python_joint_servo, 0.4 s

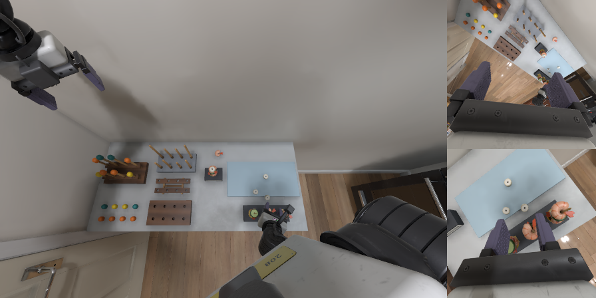R joints -44 18 -38 129 -56 -91 -81, 110 -211 191, 37 -55 -74, -83 -56 0, 45. L joints 107 26 -92 79 -76 98 -127, 593 134 637, 0 0 -100, 0 -100 0, 94. Torso joints 742. Base. Head -30 69. Camera 208 -28 925, 31 -18 -93, -50 -86 0
right.servo_j([-0.760, 0.314, -0.668, 2.252, -0.981, -1.581, -1.421])
right.gripper.move(0.045)
left.servo_j([1.860, 0.460, -1.611, 1.375, -1.333, 1.707, -2.215])
left.gripper.move(0.094)
torso.move(0.742)
base.move(0.000, 0.000, 0.000)
head.move(-0.526, 1.200)

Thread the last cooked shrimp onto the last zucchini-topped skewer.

right.servo_j([-0.558, 0.338, -0.671, 2.332, -0.836, -1.589, -1.742])
right.gripper.move(0.048)
